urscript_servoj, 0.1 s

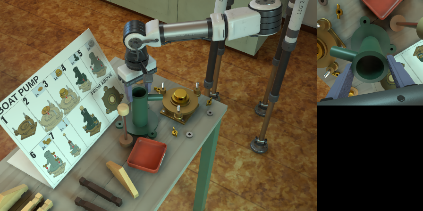R joints -9 101 98 81 79 85 -125, 747 -306 905, 0 1 -100, 81 -59 0, 60. Torso joints 616. Camera 1557 1 1787, -65 -19 -74, -29 96 0
servoj([-0.1527, 1.7550, 1.7050, 1.4120, 1.3739, 1.4788, -2.1795])
rq_move(117)
set_torso([0.616])

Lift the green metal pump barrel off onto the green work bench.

servoj([-0.1543, 1.7553, 1.7047, 1.4146, 1.3745, 1.4772, -2.1804])
rq_move(70)
